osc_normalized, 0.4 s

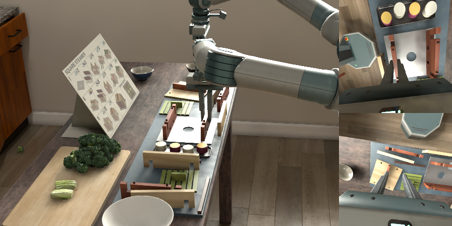R 644 -284 165, 0 0 -100, 0 100 0, 50. L 587 -1 66, -1 0 -100, 100 0 -1, 12. Base. Camera 303 1793 976, 20 -88 -44, -98 -20 -5

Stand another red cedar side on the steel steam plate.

[0.000, 0.000, 0.000, 0.000, 0.000, 0.000, 0.23, -0.001, 0.002, -0.018, 0.000, 0.000, 0.000, 0.99, 0.000, 0.000, 0.000]
